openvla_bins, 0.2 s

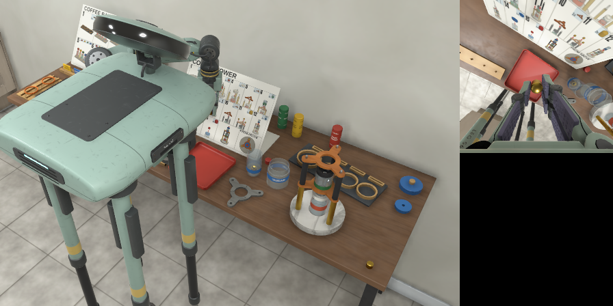R -72 -163 1718, -2 75 66, 100 6 -3, 20. Base. Camera 1253, 2 -75 -66

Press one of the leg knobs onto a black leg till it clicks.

162 135 100 128 128 128 19 128 128 128
